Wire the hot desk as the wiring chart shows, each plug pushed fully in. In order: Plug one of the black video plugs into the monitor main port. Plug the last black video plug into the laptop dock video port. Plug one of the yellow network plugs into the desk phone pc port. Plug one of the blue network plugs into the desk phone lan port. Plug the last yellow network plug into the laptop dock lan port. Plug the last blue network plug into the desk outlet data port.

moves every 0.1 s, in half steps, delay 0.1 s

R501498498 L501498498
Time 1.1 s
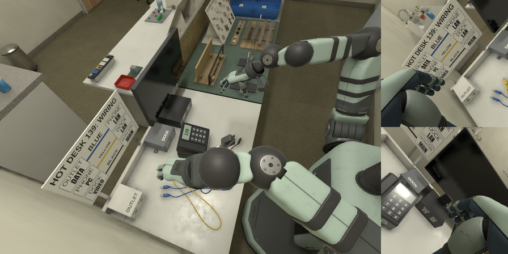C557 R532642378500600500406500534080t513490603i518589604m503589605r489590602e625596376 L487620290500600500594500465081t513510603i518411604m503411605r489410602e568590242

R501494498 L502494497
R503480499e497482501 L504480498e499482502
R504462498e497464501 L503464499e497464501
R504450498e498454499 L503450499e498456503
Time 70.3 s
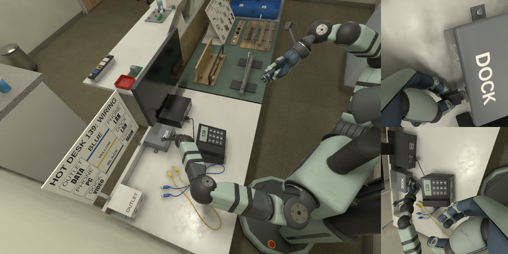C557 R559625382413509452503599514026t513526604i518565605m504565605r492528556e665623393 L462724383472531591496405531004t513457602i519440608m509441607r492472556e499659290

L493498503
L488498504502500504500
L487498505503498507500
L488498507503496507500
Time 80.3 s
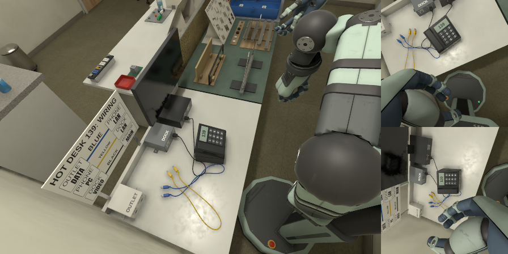C557 R559576383413509452503599514026t513526604i518565605m504565605r492528556e664576392 L569602341571569512569428502025t513474604i518436605m504436605r492472556e544564272

R501472498e501466506 L501472496e484468502
R501484498e502478504 L499484497e487480501
R499492497
hold
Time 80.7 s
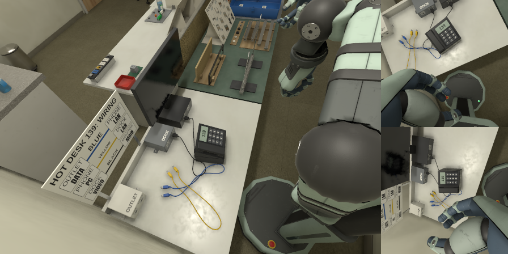C557 R559571383413509452503599514026t513526604i518565605m504565605r492528556e665569393 L569597341571569512569428502025t513474604i518436605m504436605r492472556e542557272

hold
hold
R502498497 B500500501
B501500505
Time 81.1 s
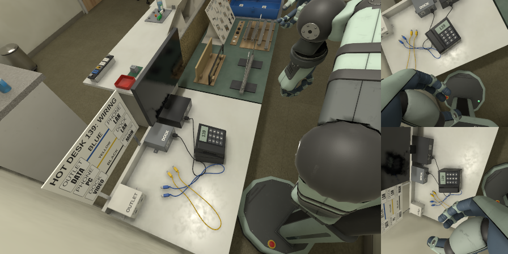C557 R559571383413509452503599514026t513526604i518565605m504565605r492528556e665569393 L569597341571569512569428502025t513474604i518436605m504436605r492472556e542557272

B502499511
B503498519
B504498527
B505498534
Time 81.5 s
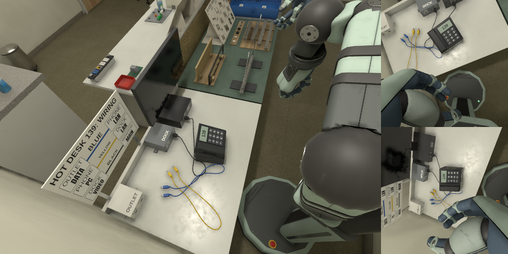C557 R556571381415509448502599514026t513526604i518565605m504565605r492528556e662569395 L567597340571569515569428505025t513474604i518436605m504436605r492472556e543557270

B507497541
L501498496 B508496547
B509496553
B509496559
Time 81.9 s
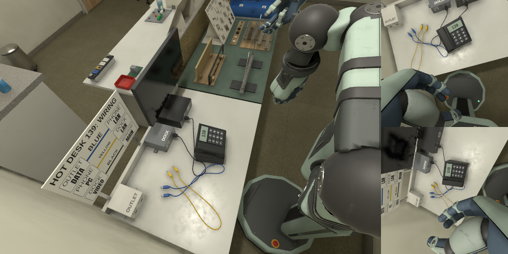C557 R545571375422509438500599514026t513526604i518565605m504565605r492528556e649569402 L561597336568569524568428514025t513474604i518436605m504436605r492472556e546557264

B510496564
B511495570
B512495573
B513495576
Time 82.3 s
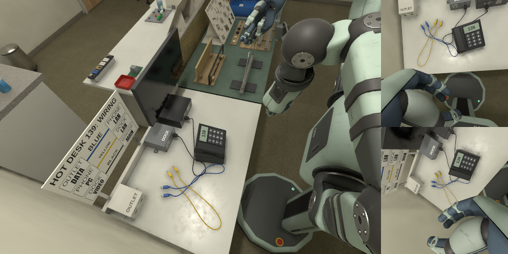C557 R529571363436509424497599514026t513526604i518565605m504565605r492528556e627569410 L553597328562569537564428527025t513474604i518436605m504436605r492472556e552557255

B513495579
B513494581
B514494584
B514494585
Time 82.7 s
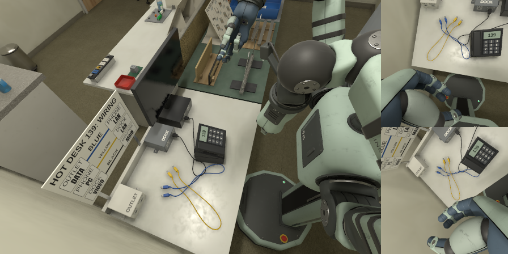C557 R514571345456509411494599513026t513526604i518565605m504565605r492528556e599569414 L546597317552569551556428542025t513474604i518436605m504436605r492472556e562557245

B514495585
B514495583
B514495583
B513494582
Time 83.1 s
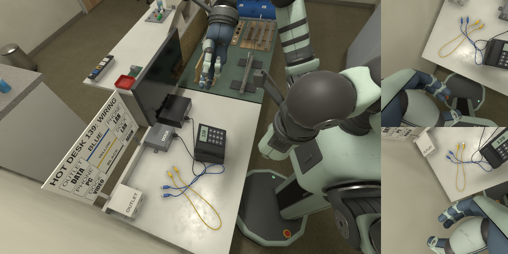C557 R503571323480509402491599511026t513526604i518565605m504565605r492528556e568569411 L541597303537569562543428554025t513474604i518436605m504436605r492472556e575557238

B512494579
B512495576
B512496571
B511495569
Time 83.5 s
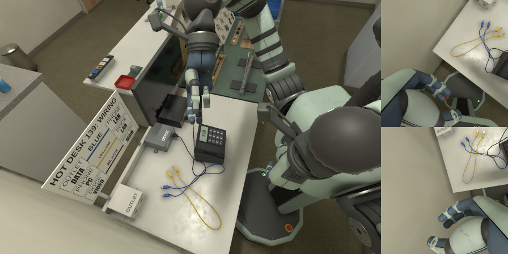C557 R499571303501509400489599509026t513526604i518565605m504565605r492528556e541569401 L540597292523569568531428562025t513474604i518436605m504436605r492472556e589557235

B510495563
B510496559
B509497552
B507497546
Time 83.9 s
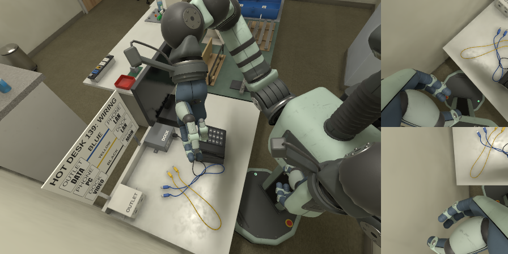C557 R499571282522509403488599506026t513526604i518565605m504565605r492528556e520569388 L542597279508569572517428567025t513474604i518436605m504436605r492472556e600557234

B506497540
B505497533
B504498525
B503499518
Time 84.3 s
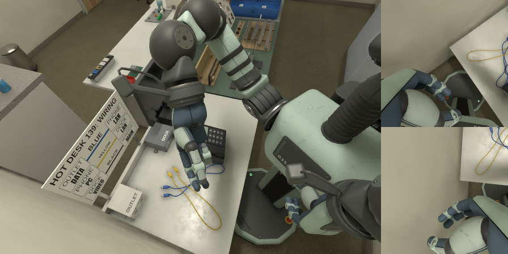C557 R501571271533509406487599505026t513526604i518565605m504565605r492528556e509569378 L544597273500569572510428569025t513474604i518436605m504436605r492472556e607557235

B502499511
hold
hold
hold
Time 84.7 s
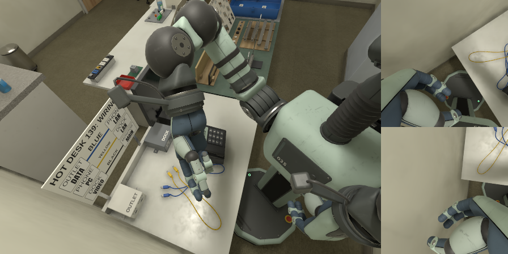C557 R502571268535509407487599505026t513526604i518565605m504565605r492528556e506569374 L544597272498569572508428569025t513474604i518436605m504436605r492472556e609557236

hold
hold
hold
R489508481
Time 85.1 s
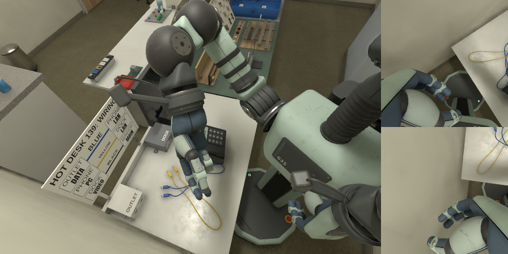C557 R502571269535509407487599504026t513526604i518565605m504565605r492528556e506569374 L544597272498569572508428569025t513474604i518436605m504436605r492472556e609557236

R477520465
R470546473502504504500
R468566493505510511500
R476566510509518516500
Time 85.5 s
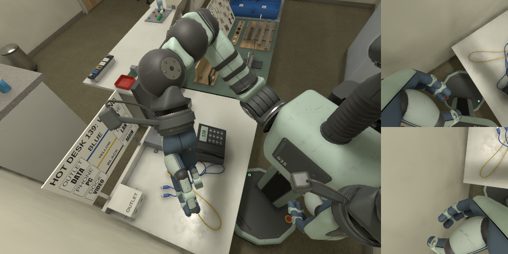C557 R496579263533511406485599506026t513526604i518565605m504565605r492528556e504570371 L544597272498569572508428569025t513474604i518436605m504436605r492472556e609557236

R487558520511524519500e507498512
R492558523515526520500e501502506
R489564524518526520500e495504497
R483572525519526518500e497500493
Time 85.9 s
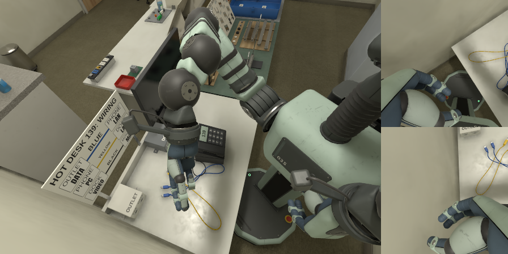C557 R492593267515523404474595518026t513526604i518565605m504565605r492528556e504571374 L544597272498569572508428569025t513474604i518436605m504436605r492472556e609557236

R482574527520528516500e492502490
R483578532522528515500e492500483
R485582533523528513500
R485584536525528510500
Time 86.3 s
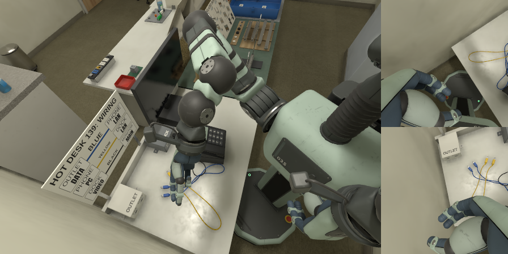C557 R486610273492537408468587538026t513526604i518565605m504565605r492528556e503571372 L544597272498569572508428569025t513474604i518436605m504436605r492472556e609557236

R484588538526526508500
R483590537525526505500
R483592537525528505500
R481592538525528502500
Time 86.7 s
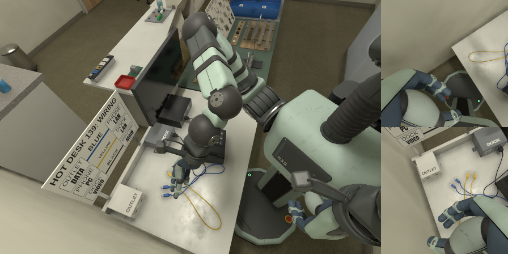C557 R481630282472553420474576559026t513526604i518565605m504565605r492528556e502570366 L544597272498569572508428569025t513474604i518436605m504436605r492472556e609557236

R481592538526526501500
R483592539526526498500
R484592538524528497500e488510429
R484592538524528497500e492512427
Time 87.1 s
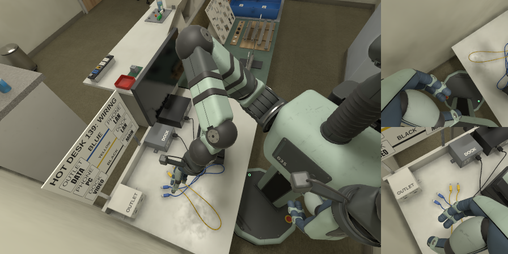C557 R476651290458566438487563576026t513526604i518565605m504565605r492528556e499570354 L544597272498569572508428569025t513474604i518436605m504436605r492472556e609557236

R484592538523528494500e482526427
R483590537523528491500
R481588538522528488500
R484586538522528488500
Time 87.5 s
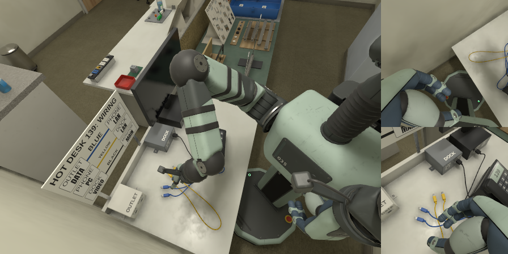C557 R472671299451577460507549587026t513526604i518565605m504565605r492528556e495576339 L544597272498569572508428569025t513474604i518436605m504436605r492472556e609557236

R485584536521528487500
R485580536519528486500
R485578536517528485500
R486572534517528485500
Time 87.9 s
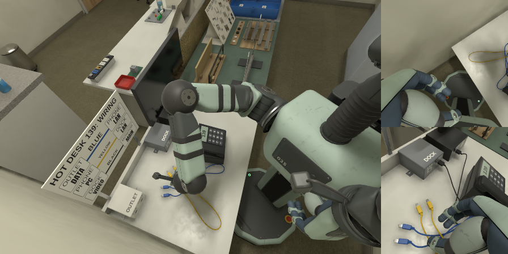C557 R469687306452586481527535589026t513526604i518565605m504565605r492528556e489588329 L544597272498569572508428569025t513474604i518436605m504436605r492472556e609557236

R488570533517530482500
R488566533514530483500
R489560531512528482500
R490556532511528481500
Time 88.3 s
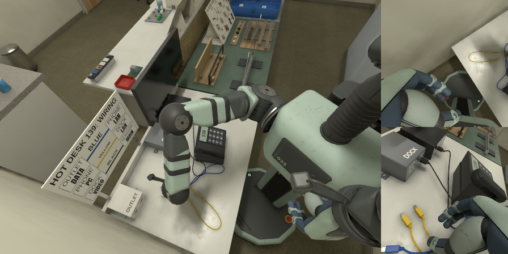C557 R465705315463593504553518583026t513526604i518565605m504565605r492528556e484603323 L544597272498569572508428569025t513474604i518436605m504436605r492472556e609557236

R490552532511528481500
R489548534511530481500
R489544534509530480500
R492538533506530480500
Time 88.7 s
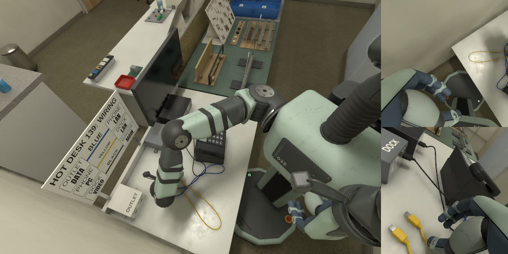C557 R463716322480596518571502570026t513526604i518565605m504565605r492528556e483618320 L544597272498569572508428569025t513474604i518436605m504436605r492472556e609557236

R492532533505528482500e509568480
R495524528503522485500e510556485
R497516522502514489500
R500508514501506496500
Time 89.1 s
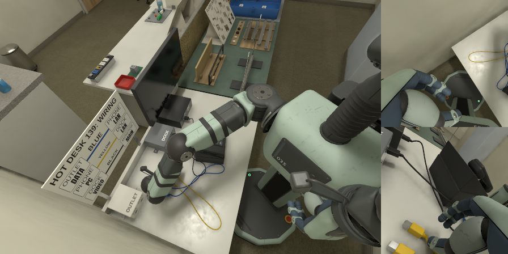C557 R462723328497597524582489556026t513526604i518565605m504565605r492528556e484632316 L544597272498569572508428569025t513474604i518436605m504436605r492472556e609557236

hold
hold
R502498501500500500500
hold
